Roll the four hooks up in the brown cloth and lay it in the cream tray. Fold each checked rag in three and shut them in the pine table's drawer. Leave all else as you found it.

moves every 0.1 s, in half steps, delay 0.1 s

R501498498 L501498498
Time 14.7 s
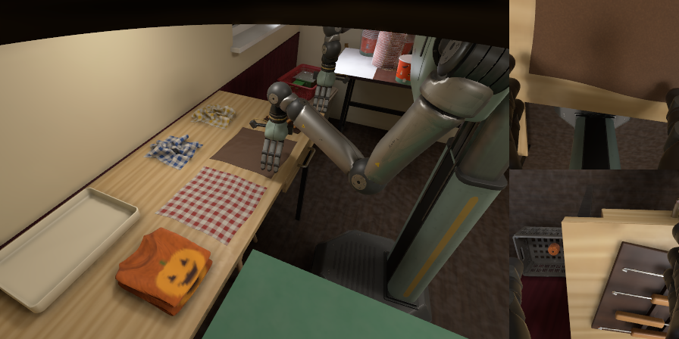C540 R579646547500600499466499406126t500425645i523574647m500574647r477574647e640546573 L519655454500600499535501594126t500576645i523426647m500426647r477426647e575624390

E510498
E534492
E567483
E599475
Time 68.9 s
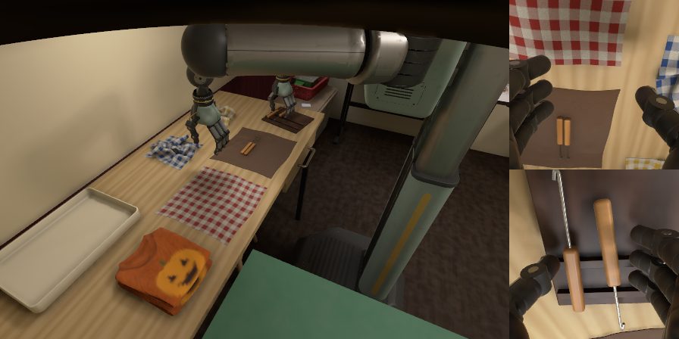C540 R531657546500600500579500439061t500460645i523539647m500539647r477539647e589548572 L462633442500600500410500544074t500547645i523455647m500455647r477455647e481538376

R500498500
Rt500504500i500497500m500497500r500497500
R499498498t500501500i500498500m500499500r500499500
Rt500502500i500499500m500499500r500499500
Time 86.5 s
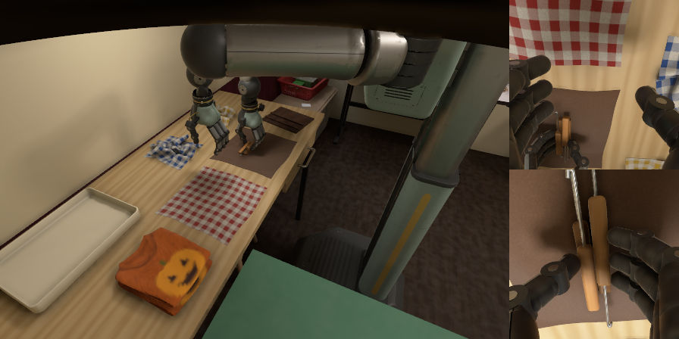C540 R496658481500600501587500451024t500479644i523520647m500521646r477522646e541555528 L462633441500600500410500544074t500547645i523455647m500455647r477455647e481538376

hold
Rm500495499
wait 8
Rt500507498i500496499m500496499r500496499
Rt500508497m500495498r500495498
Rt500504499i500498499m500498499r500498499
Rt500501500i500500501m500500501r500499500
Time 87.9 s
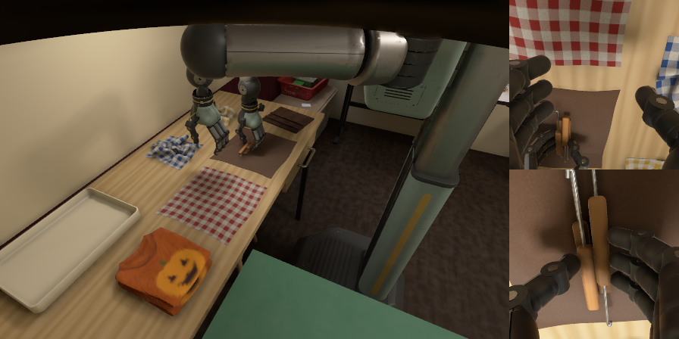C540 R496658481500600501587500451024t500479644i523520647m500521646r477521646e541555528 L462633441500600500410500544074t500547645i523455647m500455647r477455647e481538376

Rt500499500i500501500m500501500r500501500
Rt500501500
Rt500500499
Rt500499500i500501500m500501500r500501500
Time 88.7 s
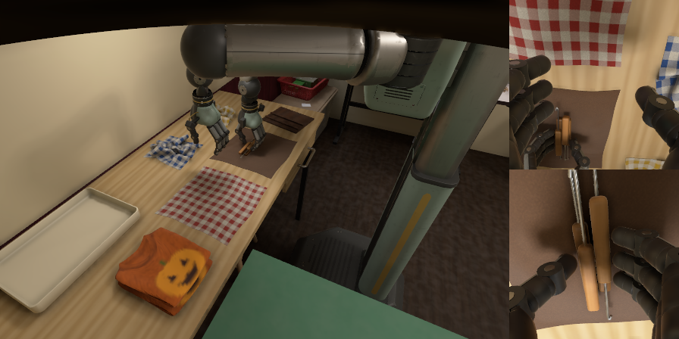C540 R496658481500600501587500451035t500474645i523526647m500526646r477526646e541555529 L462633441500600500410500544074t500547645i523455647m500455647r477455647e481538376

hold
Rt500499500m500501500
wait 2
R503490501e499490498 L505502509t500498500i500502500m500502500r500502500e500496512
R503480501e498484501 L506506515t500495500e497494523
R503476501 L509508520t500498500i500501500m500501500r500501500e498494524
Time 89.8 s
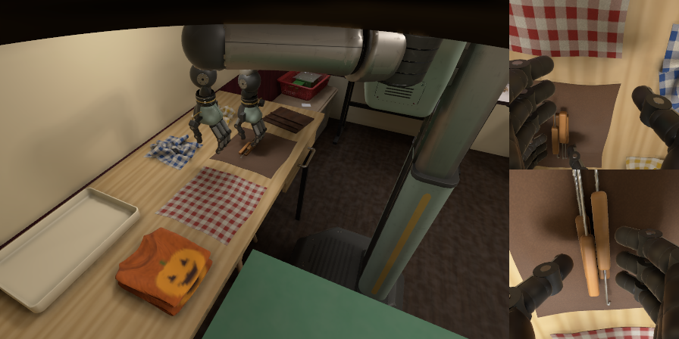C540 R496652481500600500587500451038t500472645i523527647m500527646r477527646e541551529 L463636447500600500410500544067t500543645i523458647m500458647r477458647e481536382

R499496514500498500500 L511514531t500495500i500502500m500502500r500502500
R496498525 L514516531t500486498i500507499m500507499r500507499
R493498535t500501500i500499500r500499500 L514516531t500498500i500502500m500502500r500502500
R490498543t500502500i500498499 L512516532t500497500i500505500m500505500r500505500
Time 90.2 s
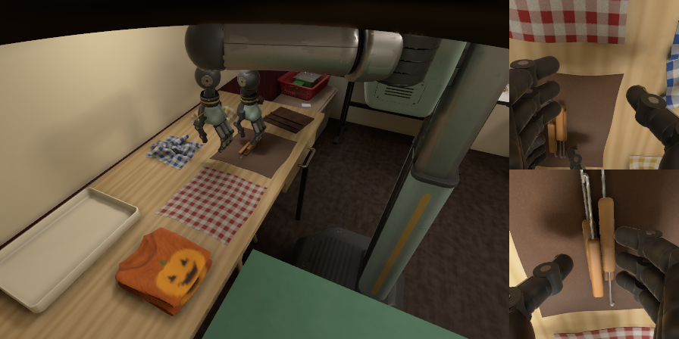C540 R495651484500600501588500452037t500472645i523527647m500526646r477527646e542550531 L465640453500600500410500544057t500537645i523463647m500463647r477463647e481539388

R489500548500498500500t500501500i500499500 L511516531t500497500i500502500m500502500r500502500
R488500551t500502500i500498500r500499500 L513516530t500487497i500507499m500507499r500507499
R487498549500498500500t500505499i500497500m500497500r500497500 L512516528501502502500t500498500i500502500m500502500r500502500
R490498546t500499500i500499500m500501500r500501500 L511518526t500497501i500504501m500504501r500504501
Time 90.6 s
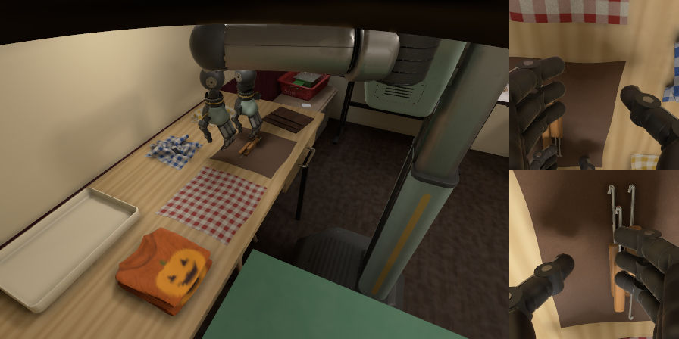C540 R492652494500600500588500453036t500473645i523525647m500526646r477526646e544549535 L467644460500600500410500544046t500531644i523467646m500467646r477467646e481542395

R490498543500498500500t500503500i500498500m500499500r500498500 L510518524t500499502i500504501m500504501r500504501
R494500534t500499501i500501500r500500501 L510518522
R496500525r500499500 L508518518i500505500m500505500r500505500
R500504516 L506520515t500493498i500504499m500504499r500504499
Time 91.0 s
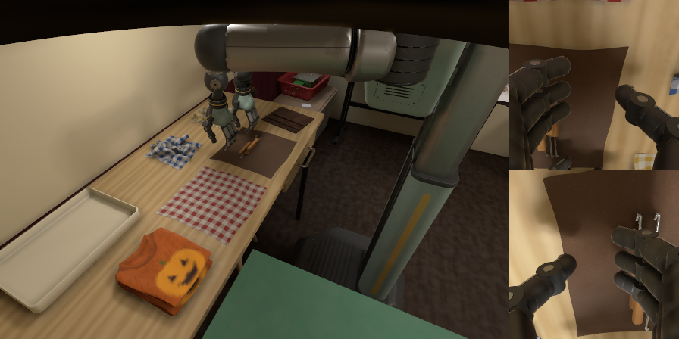C540 R490652503501600500589500454033t500475644i523524647m500526646r477525647e546548538 L469648466500600500411500545038t500528645i523472647m500472647r477472647e482545401

R502508511 L505520513t500499500i500502500m500502500r500502500
R502514508 L505522513i500501500m500501500r500501500
R501518506 L504522511
R503520505 L504522511
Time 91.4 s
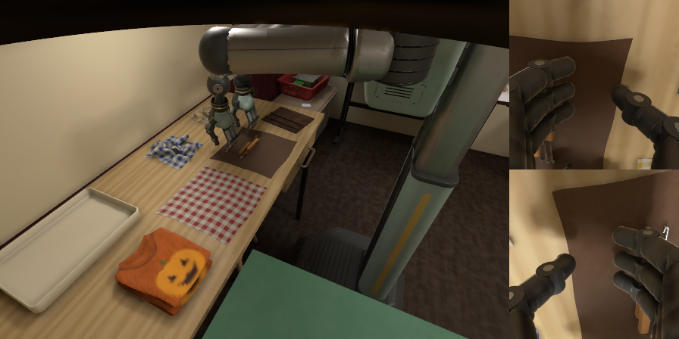C540 R489654506501600500589500454033t500474645i523525647m500525646r477524646e546550538 L470653469500600500411500545032t500525645i523475647m500475647r477475647e483548405

R503522505 L504522511
R503520505 L505520509
R502516503 L504516507
L504508502
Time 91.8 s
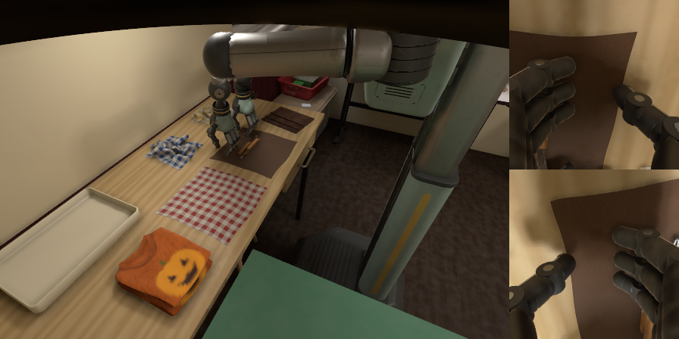C540 R489659508501600500589500454033t500474645i523525647m500525646r477524646e546553538 L471659472500600500411500545033t500526645i523475647m500475647r477475647e485552409

R502500499
hold
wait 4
L503498501
hold
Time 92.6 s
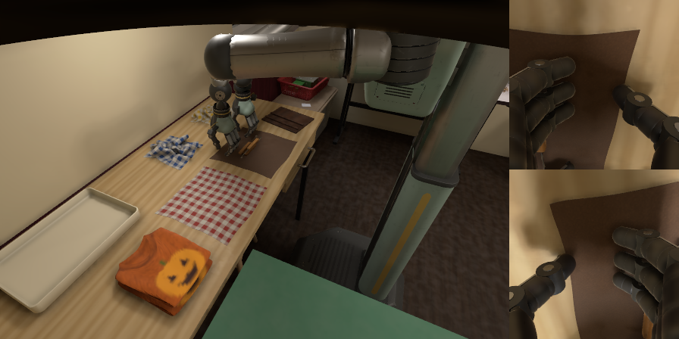C540 R489660508500600500589500454033t500474645i523525647m500525646r477524646e546553538 L471660472500600500411500545033t500526645i523475647m500475647r477475647e485552409

hold
L502498499
hold
R503500498 L502500499
R503502498 L502502499
R503506498 L503506498
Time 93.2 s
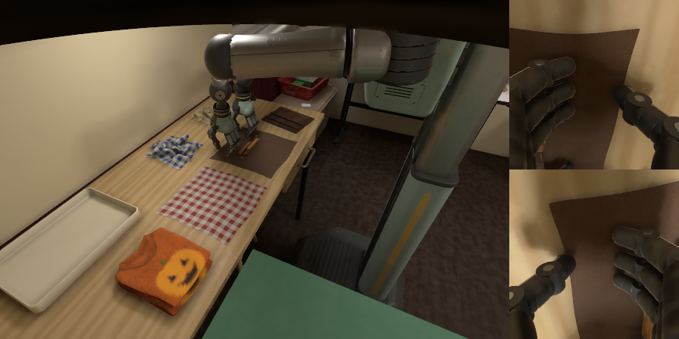C540 R489660508500600500589500454033t500474645i523525647m500525646r477524646e546553538 L471660472500600500411500545033t500526645i523475647m500475647r477475647e485553409

R503506498 L503506498
R503506498500498500500 L503506498
R503504498 L503506498
R503506498r500501500 L503506498
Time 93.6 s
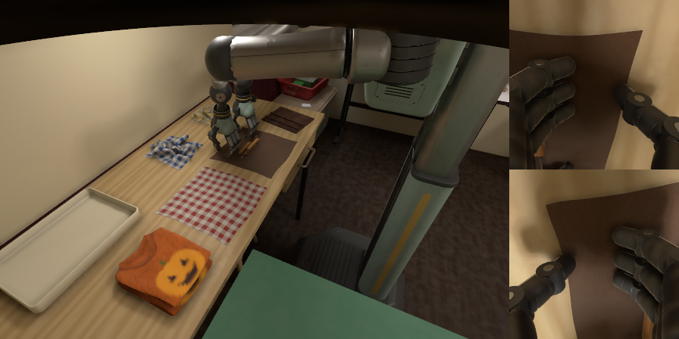C540 R490662507500600500589500454033t500474645i523525647m500525646r477524646e546554537 L471662472500600500411500545033t500526645i523475647m500475647r477475647e485554409

L502504499
R503506498500500500500 L502502499
Rr500501501
Rt500499500m500499501
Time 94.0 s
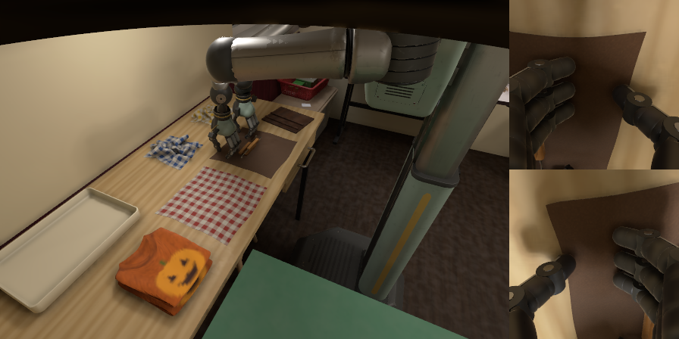C540 R490662507500600500589500454033t500474645i523525646m500525646r477524646e546554537 L471662472500600500411500545033t500526645i523475647m500475647r477475647e485554409

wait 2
R503506498499500498500 L500500500499500498500
R503506498498500497500r500502501 L500500500497500495500
R503504498497500495500 L502502499497500495500
R503504498499500494500 L502502499500500496500
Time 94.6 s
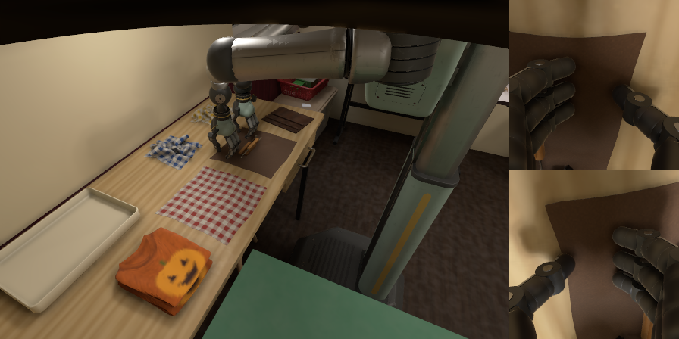C540 R490662507501600499589498454033t500474645i523525646m500524647r477524647e546554537 L471663472501600499411502545033t500526645i523475647m500475647r477475647e486554410

L502502499500500496500t500501500
R503504498499500498500r500500499
R503504498 L503502498
hold
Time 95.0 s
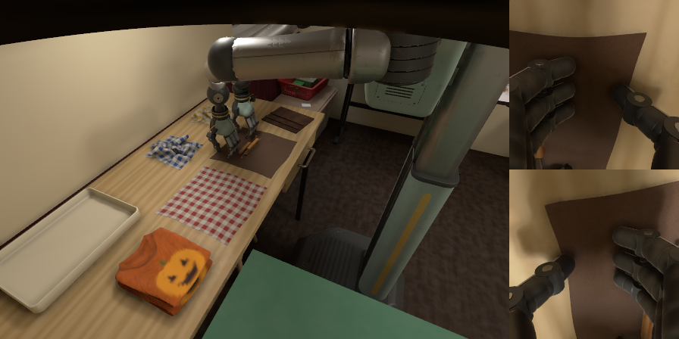C540 R490661507503600499589496454033t500474645i523525646m500524647r477525647e545554536 L471663472504600499411504545032t500525645i523475647m500475647r477475647e486555411

Rt500501500i500499500m500498499r500498500 Lt500499500i500502500m500502500r500502500
R505504497t500503500i500498500m500497499r500499500 L503502498t500498500
R507504496t500512497i500494499m500493498r500494499 L505502497t500492498i500504499m500504499r500504499
R508504498t500521492i500489497m500488497r500490497 L507502496t500498500i500503500m500503500r500503500
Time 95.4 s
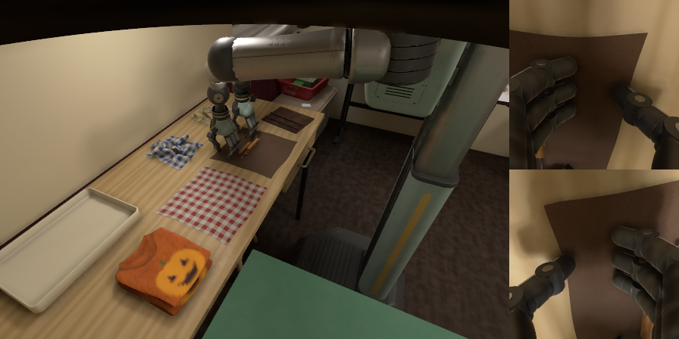C540 R490661507503600498589496454031t500474645i523524646m500522646r477524646e545554536 L471663472504600499411504545031t500525645i523477647m500477647r477477647e486555411

R508504498t500499500i500499500m500500501r500500501 L507502496t500498500i500502500m500502500r500502500
R508500498t500497502i500499501m500500501r500499501 L506500494t500491498i500506499m500506499r500506499
R507498496t500496503i500501501m500502501 L506500494t500480492i500511496m500511496r500511496
Rt500511497i500494499m500494499r500495499 L507500496t500474488i500515495m500515495r500515495
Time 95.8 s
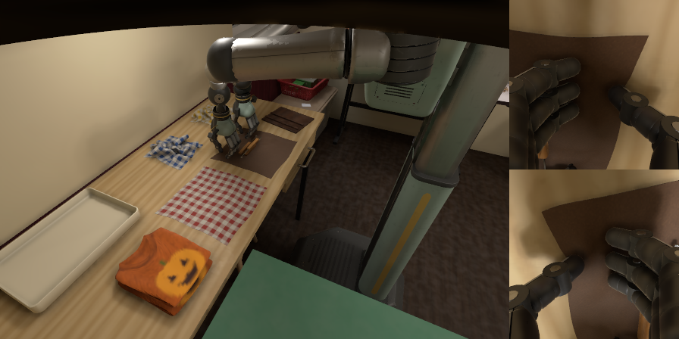C540 R491662507504600498589496454019t500481643i523519646m500518646r477519646e546555537 L472663471504600499411504545016t500516642i523483645m500483645r477483645e486555410

R505500497t500522491i500488496m500488496r500489496 L505500497t500478490i500513496m500513496r500513496
R508500498t500524488i500487495m500487495r500487495 L505498497t500487494i500509498m500509498r500509498
R506498499t500518491i500489496m500489496r500489496 L505498497t500514509i500493504m500495504r500493504
R505498497t500513494i500493498m500489497r500492498 L506496499t500513509i500494505m500499503r500494505
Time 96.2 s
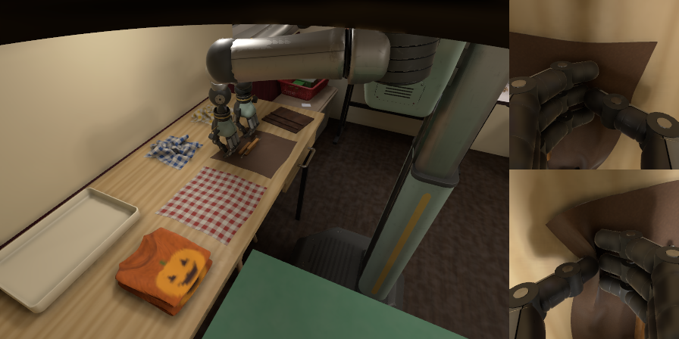C540 R492662506504600498589496454000t500496638i523508642m500512644r477509642e546555537 L473663471504600498411504545000t500501636i523495642m500489644r477495642e486555410

R507498496i500495499 L508498498t500510506i500494503m500498501r500494503
Rt500509497m500486495r500496500 L505498497t500507504i500498502m500499501r500498502
R506500499t500508497i500497500m500485495r500497500 L505498497t500500502i500502501m500503501r500502501
R505500497t500509496i500497500m500484494r500497500 L505498497t500498502i500503501r500503501
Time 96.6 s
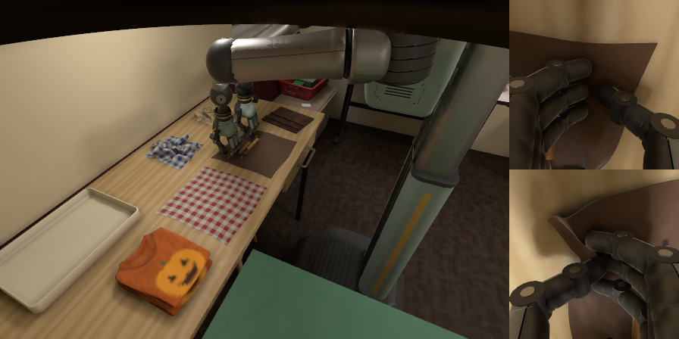C540 R492662506504600498589496454000t500502637i523502641m500514646r477503642e546555537 L474663471504600498411504545007t500512644i523488646m500487646r477488646e485555409

R507500496i500497500m500483494r500497500 L505500497t500497501i500505500m500505500r500505500
Rt500510495i500497500m500482493r500496499 Lt500495500i500505500m500506500r500506500
Ri500497500m500481493 Lt500495500i500505500m500506500r500506500
Rr500497499 Lt500495500i500505500m500506500r500506500
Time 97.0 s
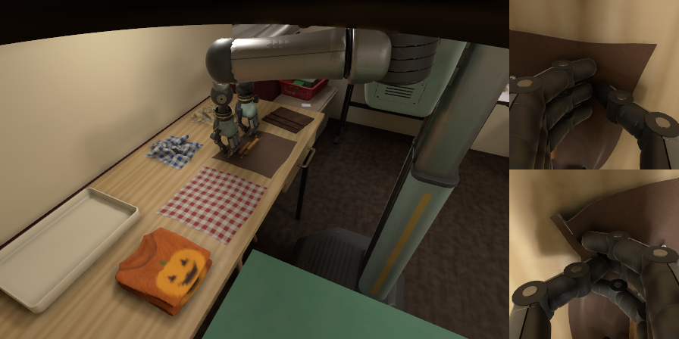C540 R493662505504600498589496454000t500502638i523499641m500514647r477500641e547554538 L474663470504600499411504545000t500508645i523493647m500492647r477494647e485555409

Rt500511494i500498499m500480492 Lt500495500i500506500m500507499r500506500
R503502501i500498499r500497499 Lt500495500i500505500m500507499
Rt500512493 Lt500492496i500504498m500507497r500505498
Ri500498500m500479492 Lt500481490i500509495m500513494r500510495
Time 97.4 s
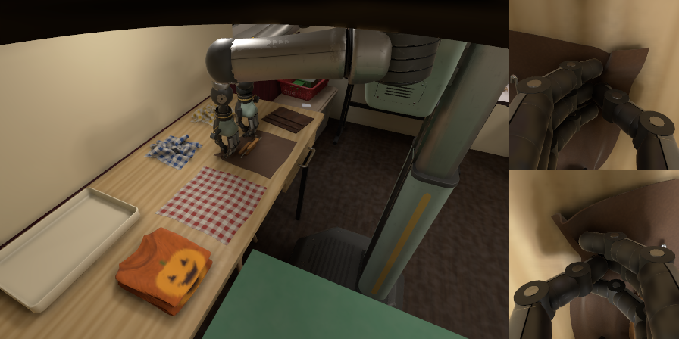C540 R493661505504600498589496454000t500503638i523497641m500514648r477498641e547554538 L474662470504600499411504545000t500506646i523499647m500494648r477499647e485554409

Lt500472482i500514492m500519490r500514492
Lt500472482m500521490r500512493
Rt500511493i500499500m500479491r500498500
Li500503499r500503499
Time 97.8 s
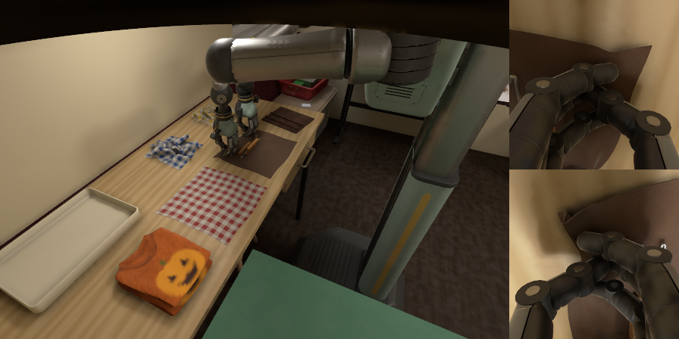C540 R493661505504600498589496454000t500504638i523496641m500513648r477497640e547554538 L474662470504600499411504545000t500500643i523511640m500490649r477512640e485554409

Rm500479491 Lt500478485
Rt500512493i500499499 Li500500501r500500501
Rm500478491
hold
Ri500499500r500499500
Rt500512492
hold
Rt500513492i500498500m500477491r500498500
hold
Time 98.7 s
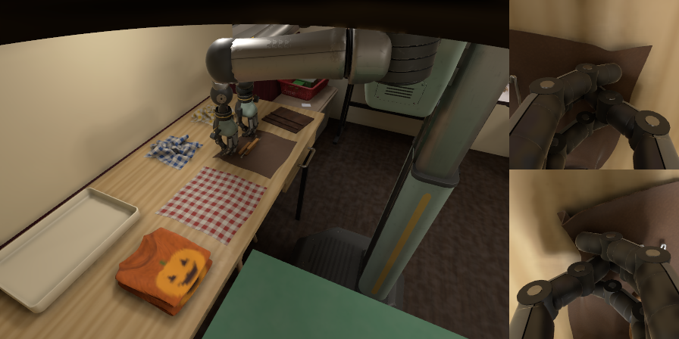C540 R493661505504600498589496454000t500504639i523495641m500513648r477495641e547554538 L474662470504600499411504545000t500500643i523512640m500490649r477513640e485554409

hold
Rm500476490r500498499
Rt500514491i500498499
hold
hold
hold
Rr500498499
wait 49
R504502500 L505500497
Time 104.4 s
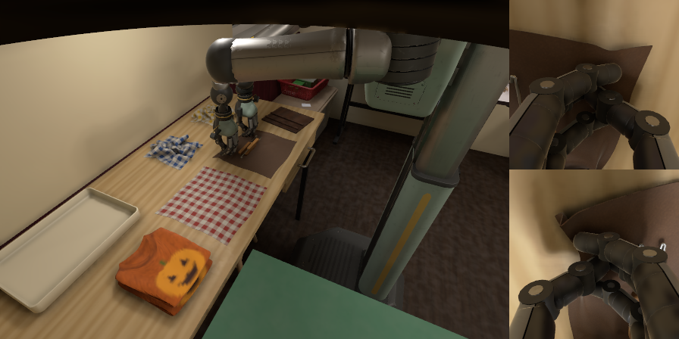C540 R493661505504600498589496454000t500504639i523493641m500513649r477494641e547554538 L474662470504600499411504545000t500500643i523512640m500490649r477513640e485554409

R506498499501500502500 L507496496499500503500
R506492499 L505490497
R506486499501500502500t500515490m500475489 L504486495502500503500
R506484499502500503500 L505482497
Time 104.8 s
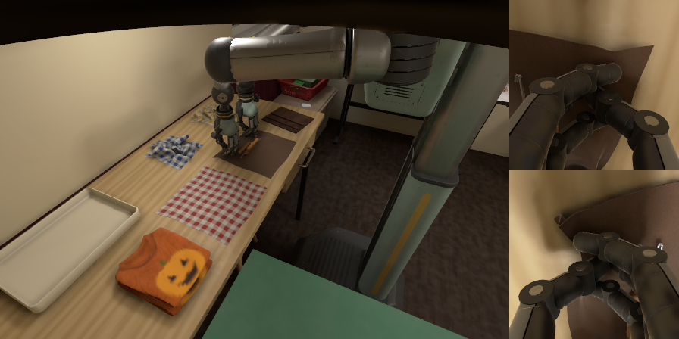C540 R493660505503600498589497454000t500504640i523493641m500513649r477494641e547553539 L475661470502600499411502545000t500499643i523512640m500489650r477513640e485553407

R507484496 L505484497501500502500e498486497
R505484497501500502500i500499500 L505484497501500502500i500500499m500526488
R503484498501500502500i500499500r500499500 L505484497501500502500t500509503i500485507m500508497r500485507
R503486498501500502500i500499500m500475489r500499500 L503486498501500502500t500510503i500484507m500507497r500483507
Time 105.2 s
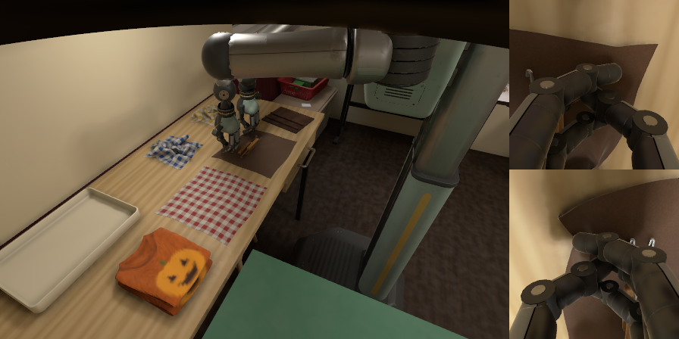C540 R494657505501600499589499454000t500507639i523492640m500513649r477493640e548552541 L475658470501600500411501545000t500497642i523512640m500488650r477513640e484551406

R503490498501500502500i500499500r500499500 L503490498501500502500
R503494498t500513491i500498499m500473488r500498499 L503494498t500505501i500493502m500505497
Rt500515491i500497500m500472488r500497500 Lm500504498
Rt500489505i500513506m500490496r500512506 Lr500499500
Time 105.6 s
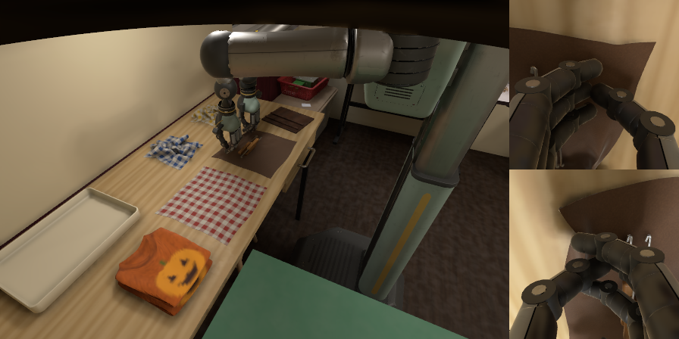C540 R495655505500600500589500454000t500505640i523490640m500514650r477491640e549551541 L476656469500600500411500545000t500507645i523497647m500492648r477496647e483550405

Rt500489505
Rm500490496 L502498499t500494497i500502499m500506498r500502499
Lt500482491i500509496m500512495r500509496
Rt500495502i500502501m500494498 Lt500473483i500514492m500518491r500515492
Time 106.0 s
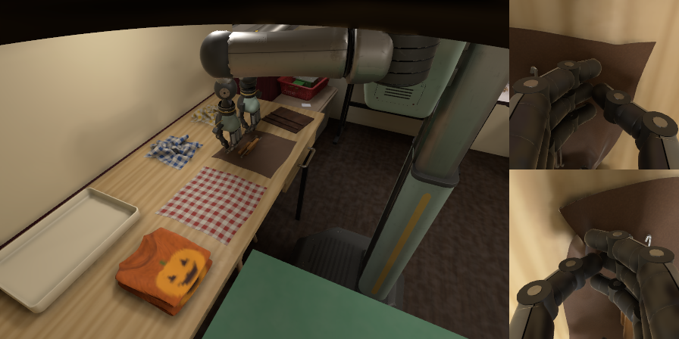C540 R494655505500600500589500454000t500497644i523503646m500510649r477502646e549551541 L476656469500600500411500545000t500506644i523497646m500492648r477497646e483550405

Rm500495498 Lt500481489i500509495m500514493r500509495
Lt500494497i500499501m500510496r500499501
Rt500503499i500499500m500495498 Lt500502500i500492504m500509497r500492504
Rm500495498r500499500 Lt500506502i500490505m500506498r500490505
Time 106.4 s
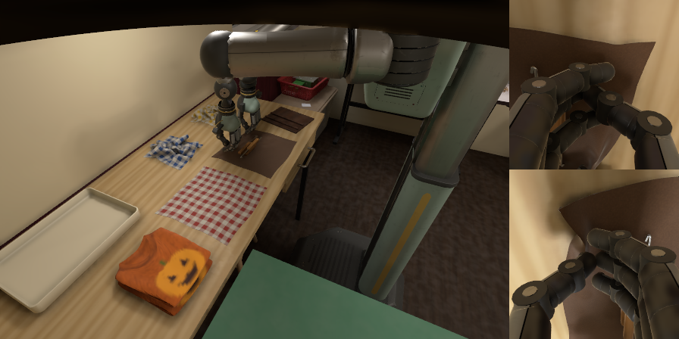C540 R495655505500600500589500454000t500493645i523504646m500508648r477503646e549551541 L476656469500600500411500545000t500501642i523504643m500489649r477504643e483550405

Rt500503499 Lt500505501
Lt500502499i500497501r500497501
Rt500502499 Lt500500499
hold
Rt500501499 Lt500499500
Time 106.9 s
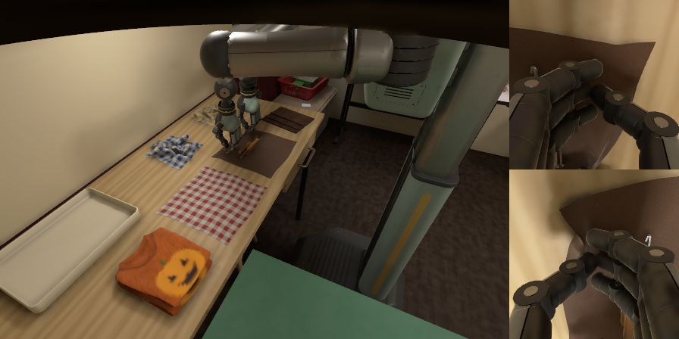C540 R495655505500600500589500454000t500494645i523503646m500508648r477503646e549551541 L476656469500600500411500545000t500506643i523498645m500492648r477498646e483550405

Rm500496498
hold
Rt500502499 Lm500504499
Rm500495498
hold
hold
hold
hold
hold
hold
Rm500496498
Lm500504498
Rt500502499
hold
Lt500498500
hold
hold
hold
hold
hold
Lt500499499
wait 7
Rt500501499
hold
Ri500499500
Rm500497499 Lt500499500i500499501m500503499r500499501
R501498502t500498500i500503500m500499499r500503500 L501500497t500503500i500496501m500500499r500496501
R500498504t500496500i500504500m500501499r500504500 L498500497t500506501i500494501m500498499r500494501
R501500506t500491500i500509500m500505499r500509500 L495500496t500510501i500490501m500494500r500490501
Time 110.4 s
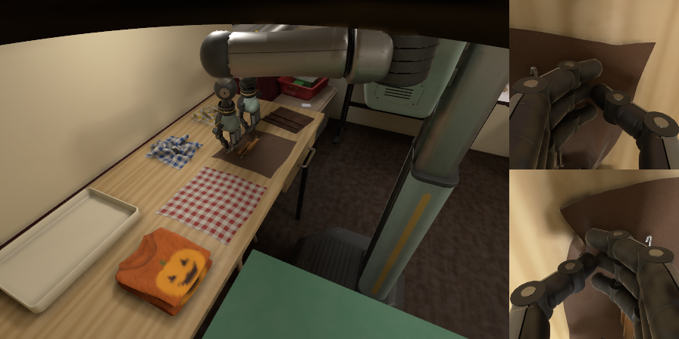C540 R494655505500600500589500454000t500493644i523503646m500508648r477503646e549551541 L476656469500600500411500545000t500507643i523496646m500491648r477496646e483550405

R501500506t500496501i500504501m500502500r500504501 L494500494t500505501i500495500m500498499r500495500
R502500508t500494501i500506501m500504500r500506501 L494502494t500506501i500494500m500496500r500494500
R501500509i500504500 L494502494i500497500
R501500509t500494500i500506500m500505500r500506500 L493502492t500506500i500494500m500494500r500494500
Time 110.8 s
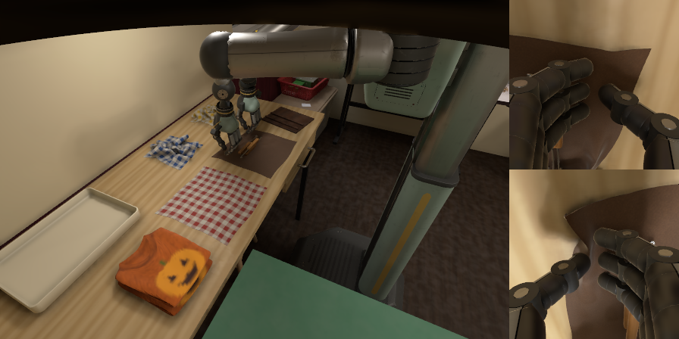C540 R494656507500600500589500454007t500487645i523510647m500512647r477510647e549551542 L474657468500600500411500545008t500514644i523489646m500488647r477489647e483550404

R500500507t500498500i500503500m500502500r500503500 L493500492t500503500i500497500m500497500r500497500
R500500507t500496500i500505500m500504500r500505500 L496500493t500505500i500494500m500495499r500494500
R501500509t500499500i500502500m500501500r500502500 L496502493t500502500i500497500m500498499r500497500
R502502508t500495500i500505500m500505500r500505500 L494504494t500505500i500495500m500495499r500494500
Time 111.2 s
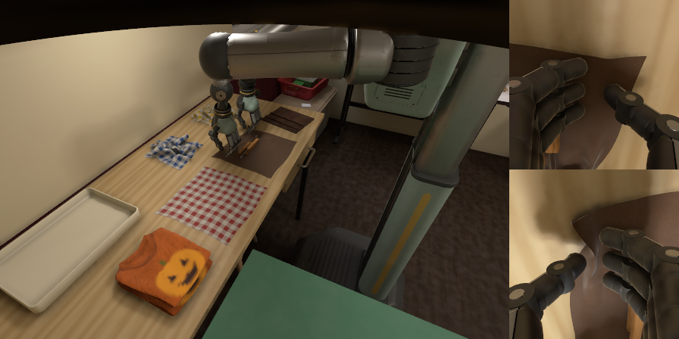C540 R494656509500600500589500454015t500483645i523515647m500516647r477515647e550551543 L472658467500600500411500545018t500519644i523483646m500483646r477483647e483550403

R501502506t500498500i500502500m500502500r500502500 L494502494t500502500i500497500m500498500r500497500
R500500504t500495500i500505500m500505500r500505500 L497502495t500505500i500495500m500495500r500495500
R502500503t500499500i500502500m500501500r500502500 L498502497t500503500i500497500m500497500r500498500
R502502503t500496500i500505500m500504500r500505500 L501504497t500506500i500495500m500494500r500495500
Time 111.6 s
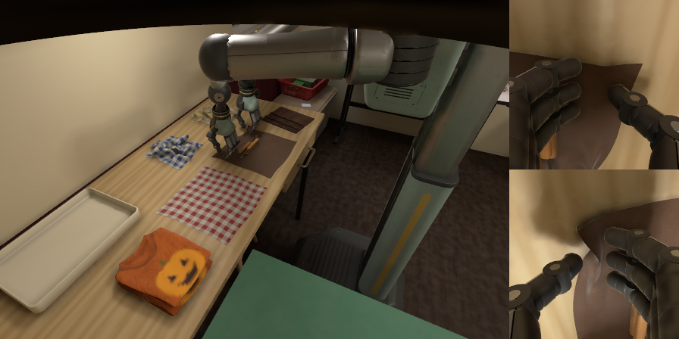C540 R494657510500600500589500454021t500480645i523519647m500519647r477519647e550551543 L471659466500600500411500545024t500522644i523479646m500480646r477479647e483551403

R501504502t500493500i500507500m500507500r500507500 L501504497500502500500t500508500i500493500m500492500r500492500
R503506501t500490500i500510500m500510500r500510500 L501506497t500510500i500490500m500490500r500490500
R502510499t500488500i500511500m500512500r500511500 L502508499t500509500i500491500m500491500r500491500
R502512499501500502500 L503510501
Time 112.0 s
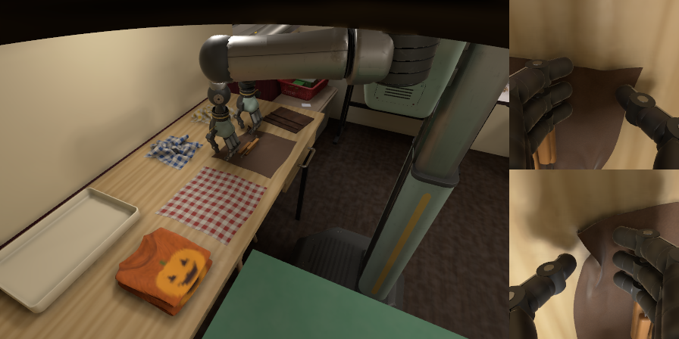C540 R494658511500600500589500454035t500473645i523526647m500526647r477526647e550552543 L471660466500600500411500546041t500530645i523472647m500471646r477471647e483551403

R502514499 L503510501
R502512499 L502510499
R502508499 L502506499
L502502499
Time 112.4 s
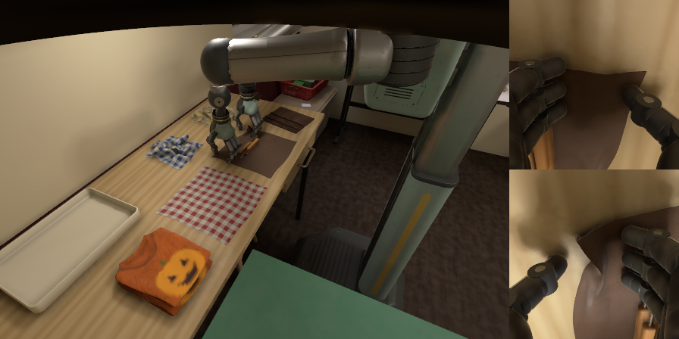C540 R493661511500600500589500454049t500466645i523532647m500533647r477532647e550554542 L471663466500600500411500546049t500534645i523467647m500467646r477467647e484553403

hold
Rr500501500
hold
R503502498t500502500i500499500m500499500r500499500
Rt500505499i500497499m500497499r500497499 L503500498t500496500i500502500m500502500r500502500
R506500499t500503500i500498500m500497500r500498500 Lt500500501i500501500m500500501r500501500
R506500499t500505499i500497500m500497500r500497500 L505500497t500497500i500503500m500503500r500503500
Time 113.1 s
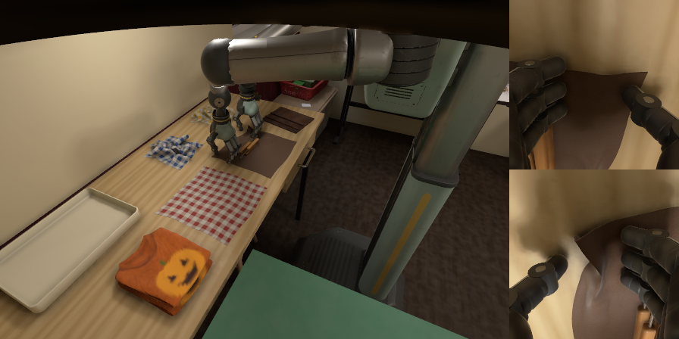C540 R494661510500600500589500454046t500468645i523531646m500532646r477531646e550554542 L471663466500600500411500546048t500533645i523468647m500468646r477468646e484553403

R505500497t500501500i500500501m500500501r500500501 L505500497t500491498i500505499m500505499r500505499
R505500497t500502500i500498500m500497500r500498500 L505500497t500479494i500511498m500510498r500511498
R505500497t500507499i500497500m500496500r500497500 L505500497t500471489i500516496m500515496r500516496
R506500499t500500501i500499500m500499500r500499500 Li500514497m500514497r500514497
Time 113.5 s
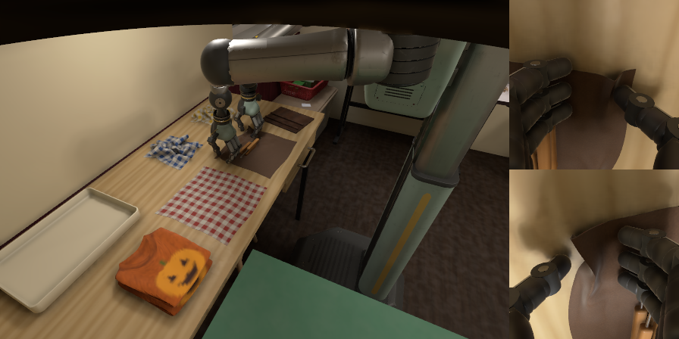C540 R495661510500600500589500454040t500471645i523528646m500528647r477528646e550554543 L472663465500600500411500546023t500518641i523477645m500477645r477478645e483553403

R506500499t500502500i500497500m500497500r500497500 L503498498t500484494i500511498m500512498r500512498
Rt500504500m500497500 L505498497t500516507i500494503m500495503r500494503
R505500497t500511497i500494499m500494499r500495499 L505498497t500518510i500493504m500493504r500492504
R505500497t500502500i500499500m500498500r500499500 L505498497t500520509
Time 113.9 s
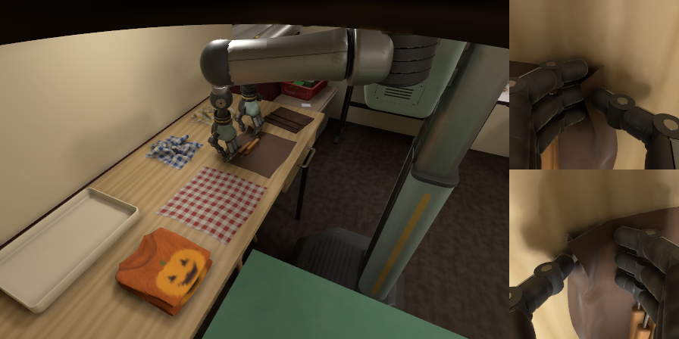C540 R495662510500600500589500454034t500474645i523526646m500526646r477526646e550554543 L472663465500600500411500546009t500510639i523483645m500483644r477484645e483553402

R506500499t500503500i500496500m500496500r500496500 Lt500508504i500499501m500498502r500498501
R506500499i500497501r500497501 L505500497t500502501
Rt500499501i500500501m500500501r500500501
Rt500510497i500496499m500495499r500496499
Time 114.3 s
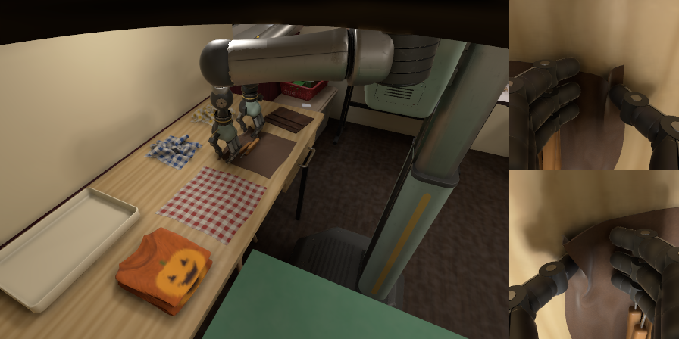C540 R496662509500600500589500454026t500478644i523522646m500521646r477522646e551554543 L473663465500600500411500546025t500523645i523479647m500480646r477479646e483553402

R502500499t500520492i500491497m500490497r500491497
Rt500521492i500490497m500489497r500490497
Rt500512495i500493498m500493498r500493498
Rt500487505i500504502m500506502r500504502 Lm500498501
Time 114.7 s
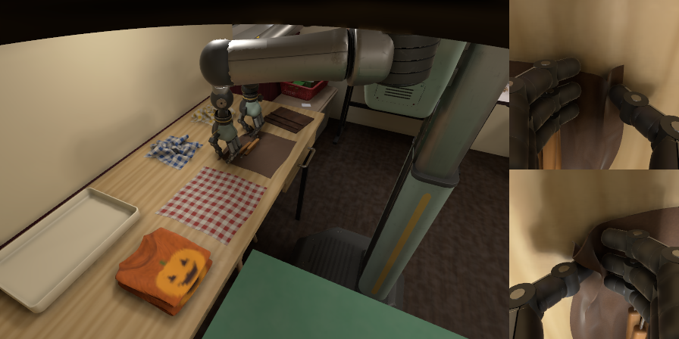C540 R496662509500600500589500454002t500494639i523514644m500513644r477514644e551555543 L473663465500600500411500546024t500523645i523479647m500481646r477479646e483553402

Rt500482507i500507503m500509503r500507503 Lt500499500
Rt500482507
Rt500491503i500504501m500504501 Lm500497501
Ri500503501m500502501r500503501
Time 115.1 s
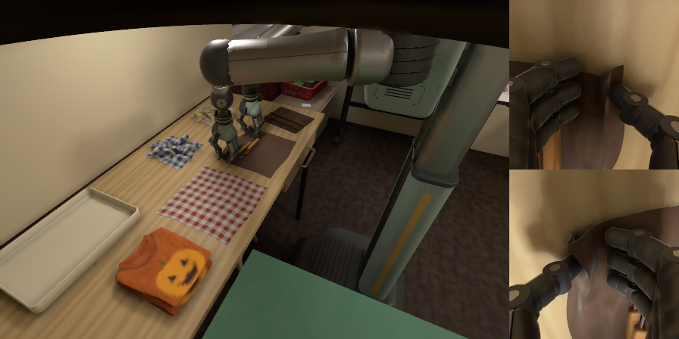C540 R496662509500600500589500454023t500479645i523519646m500520646r477519646e551554543 L473663464500600500411500546024t500522645i523479647m500480647r477479646e483553402

R502498499 L502498499
Ri500503501m500502501r500503501
hold
Ri500502500m500501500
hold
Rt500502500i500498500m500498500r500499500 Lt500499500i500502500m500501500r500501500
R503500498t500504499i500498499m500497499r500498499 L503500498t500497500
Rt500502500i500498500m500498500r500498500 Lt500493498i500503499m500504499r500503499
